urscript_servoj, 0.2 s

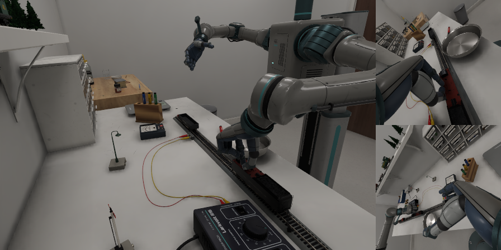R joints 115 66 72 123 123 36 -116, 455 3 282, -31 93 -20, 85 17 -50, 93, tips 15 -10 122, 21 103 119, 4 105 123, -13 105 119, -28 101 98. L joints 125 105 54 93 89 94 75, 398 474 60, 0 -1 -100, -45 89 -1, 0, tips 15 -26 115, 20 -40 116, 7 -36 87, -9 -32 78, -18 -32 70. Torso joints 704. Camera 523 945 364, 0 -92 -38, -100 3 -5
servoj([2.0098, 1.1463, 1.2616, 2.1445, 2.1395, 0.6366, -2.0198]) # right
rq_move(0) # right
set_thumb([0.015, -0.010, 0.122]) # right
set_index([0.021, 0.103, 0.119]) # right
set_middle([0.004, 0.105, 0.123]) # right
set_ring([-0.013, 0.105, 0.119]) # right
set_little([-0.028, 0.101, 0.098]) # right
servoj([2.1889, 1.8357, 0.9400, 1.6224, 1.5575, 1.6474, 1.3093]) # left
rq_move(255) # left
set_thumb([0.015, -0.026, 0.115]) # left
set_index([0.020, -0.040, 0.116]) # left
set_middle([0.007, -0.036, 0.087]) # left
set_ring([-0.009, -0.032, 0.078]) # left
set_little([-0.018, -0.032, 0.070]) # left
set_torso([0.704])

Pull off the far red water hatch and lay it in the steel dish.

servoj([2.0100, 1.1470, 1.2615, 2.1453, 2.1391, 0.6364, -2.0195]) # right
servoj([2.1873, 1.8437, 0.9452, 1.6308, 1.5513, 1.6507, 1.3113]) # left
set_thumb([0.016, -0.027, 0.115]) # left
set_ring([-0.009, -0.031, 0.077]) # left
set_little([-0.017, -0.032, 0.070]) # left
